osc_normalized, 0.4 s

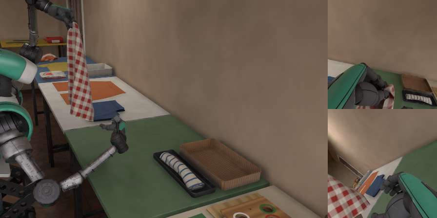R 514 -134 178, -37 93 -6, 93 37 3, 54, tips 15 12 125, 21 81 126, 4 81 125, -12 81 122, -28 84 109. L 431 108 603, 26 -69 -67, -93 -36 1, 0, tips 16 -43 125, 25 -51 126, 5 -45 124, -13 -47 122, -28 -49 109. Base. Camera 68 -1526 768, 44 83 -33, 89 -46 3

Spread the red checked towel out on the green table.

[0.144, 0.147, -0.310, 0.185, 0.105, -0.074, -0.13, 0.000, 0.000, 0.000, 0.000, 0.000, 0.000, 0.000, 0.000, 0.000, 0.000, 0.000, 0.000, 0.000, 0.000, 0.000, 0.141, 0.024, 0.158, -0.042, 0.014, 0.311, 1.00, 0.000, 0.000, 0.000, 0.000, 0.000, 0.000, 0.000, 0.000, 0.000, 0.000, 0.000, 0.000, 0.000, 0.000, 0.000, 0.000, 0.000, 0.000]
